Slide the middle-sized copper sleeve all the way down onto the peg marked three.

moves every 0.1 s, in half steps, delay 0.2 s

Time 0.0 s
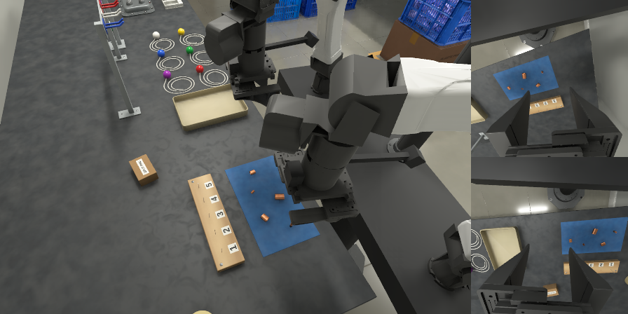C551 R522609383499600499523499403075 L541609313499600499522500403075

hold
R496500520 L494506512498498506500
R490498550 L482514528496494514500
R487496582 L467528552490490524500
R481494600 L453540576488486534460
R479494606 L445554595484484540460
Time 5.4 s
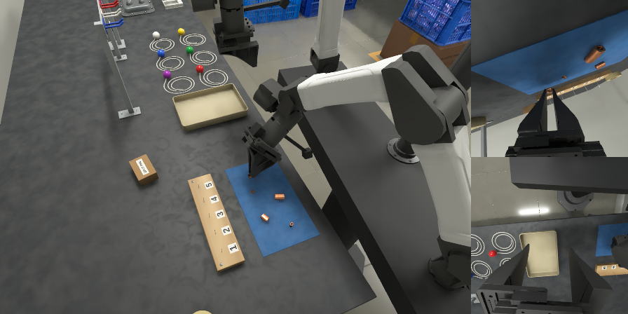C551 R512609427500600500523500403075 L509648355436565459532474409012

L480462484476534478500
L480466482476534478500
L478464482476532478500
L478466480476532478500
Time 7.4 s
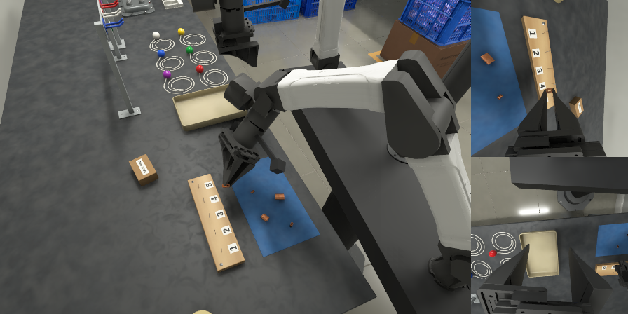C551 R512609427500600500523500403075 L494634337445574462428435477012

L488514472470532472500
L488512474470532472500
L488514472470534472500
L490518472470534472500
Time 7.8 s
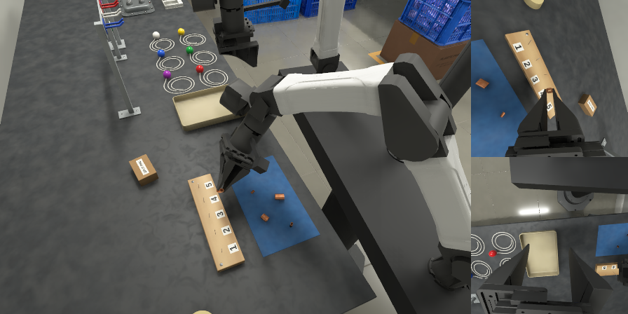C551 R512609427500600500523500403075 L492633333447575460418442499012

L492520472470534472500
L490516476470532472500
L488514478472532474500
L488514476472532476500
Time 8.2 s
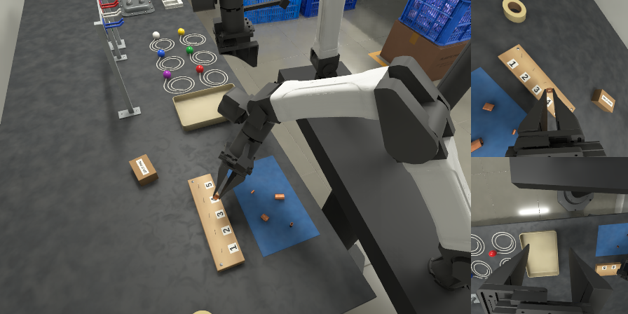C551 R512609427500600500523500403075 L490635330450575457413457525012

L490518474470534474500
L492514474470534476500
L490508476470532478500
L490502480474530480500
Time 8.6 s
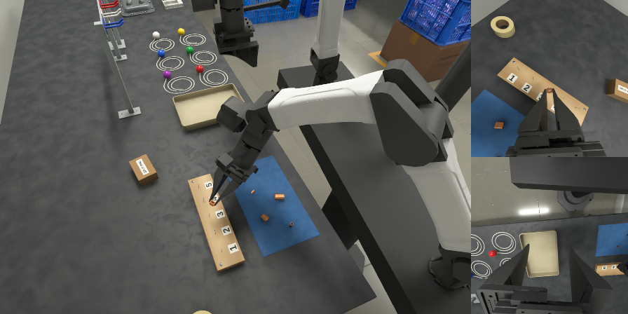C551 R512609427500600500523500403075 L488637326453576455417478551012

L490494484478526484500
L492492486482520490500
L494490490488514494500
L496488492492508498500
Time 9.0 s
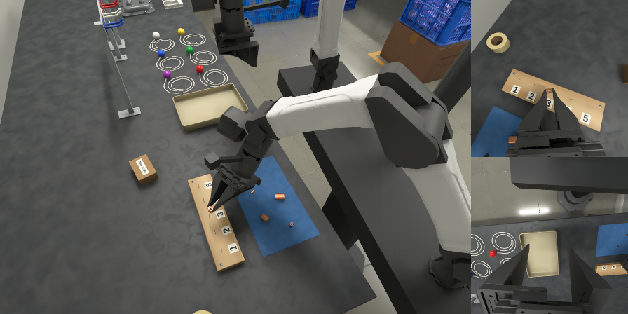C551 R512609427500600500523500403075 L487639324454575452424494564012

hold
L496484494
hold
L494484496
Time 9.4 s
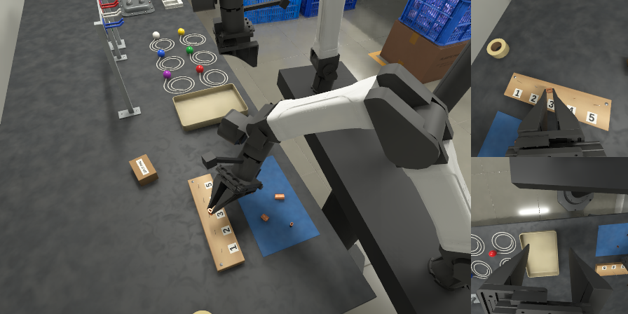C551 R512609427500600500523500403075 L487640324454574451427500568012

L492490502504500504500
L490496508508504506500
L490498510
L492500506508504504500
L494496502
hold
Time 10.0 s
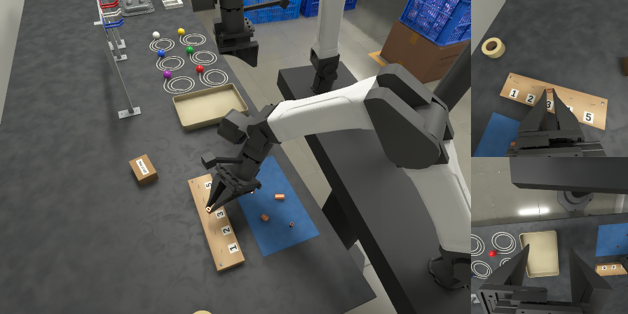C551 R512609427500600500523500403075 L485641325452575454428496569012

hold
L498500498502502504500
L498506498
L498508498504502504500
L496502498
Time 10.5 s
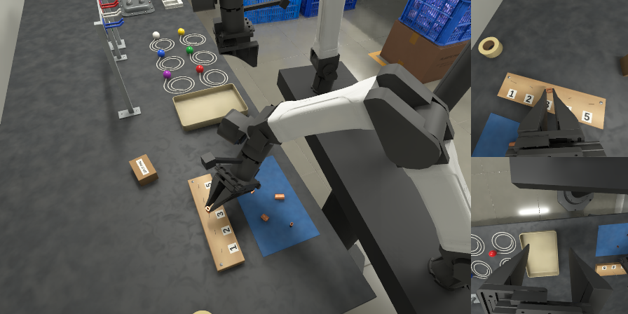C551 R512609427500600500523500403075 L485642325451575455429496570012

L498502498504502504500
L500504498
L500518496500500500500
L500530496498500498500
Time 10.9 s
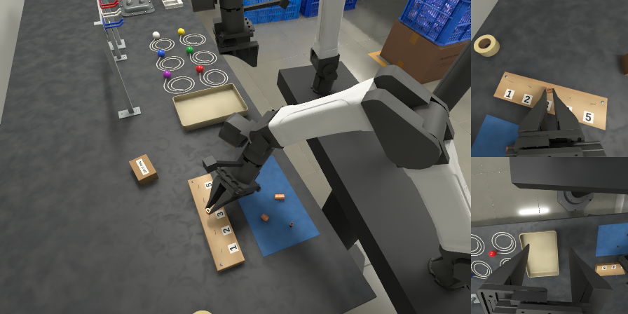C551 R512609427500600500523500403075 L485644325450575456429494571012

L500540496
L502546494496500496500
L504542492496500494500
L506536490
